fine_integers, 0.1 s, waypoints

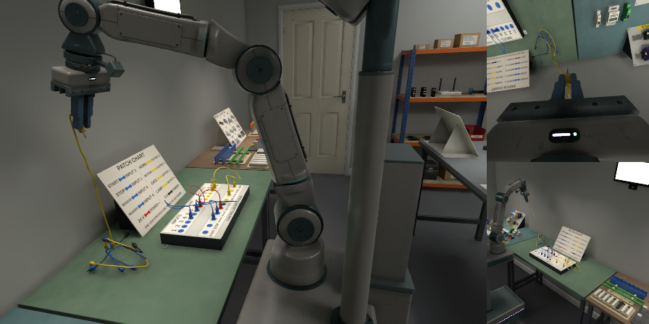R 523 160 526, 31 -1 -95, 4 100 0, 11. Base. Camera -12 678 639, 28 -90 -32, -96 -28 -5
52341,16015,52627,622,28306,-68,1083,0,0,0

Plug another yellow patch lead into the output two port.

53365,18557,53106,618,28060,-69,0,0,1,0
